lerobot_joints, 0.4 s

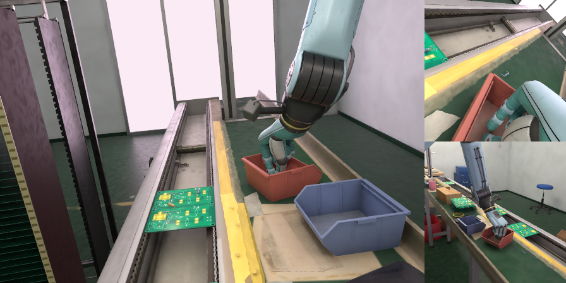R joints -43 41 15 118 103 -48 -32, 618 296 24, 0 0 -100, 89 -45 0, 0, tips 15 34 124, 17 53 125, 6 44 69, -10 40 61, -21 39 55. Torso joints 566. Camera 272 809 302, 68 -67 -30, -72 -69 -10
{"j1.pos": -42.8, "j2.pos": 41.3, "j3.pos": 15.0, "j4.pos": 118.1, "j5.pos": 102.8, "j6.pos": -47.6, "j7.pos": -31.8, "grip.pos": 0, "thumb_x.pos": 15.3, "thumb_y.pos": 34.2, "thumb_z.pos": 124.3, "index_x.pos": 16.6, "index_y.pos": 53.1, "index_z.pos": 125.2, "middle_x.pos": 6.5, "middle_y.pos": 43.6, "middle_z.pos": 68.7, "ring_x.pos": -9.7, "ring_y.pos": 40.3, "ring_z.pos": 61.0, "little_x.pos": -21.1, "little_y.pos": 39.4, "little_z.pos": 55.3, "t1.pos": 565.6}

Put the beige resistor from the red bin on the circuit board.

{"j1.pos": -41.4, "j2.pos": 36.9, "j3.pos": 16.8, "j4.pos": 118.4, "j5.pos": 106.9, "j6.pos": -49.1, "j7.pos": -37.1, "grip.pos": 0, "thumb_x.pos": 15.3, "thumb_y.pos": 38.6, "thumb_z.pos": 123.1, "index_x.pos": 17.3, "index_y.pos": 48.3, "index_z.pos": 123.5, "middle_x.pos": 6.5, "middle_y.pos": 43.5, "middle_z.pos": 66.6, "ring_x.pos": -10.6, "ring_y.pos": 42.0, "ring_z.pos": 59.0, "little_x.pos": -20.9, "little_y.pos": 40.4, "little_z.pos": 54.0, "t1.pos": 565.7}
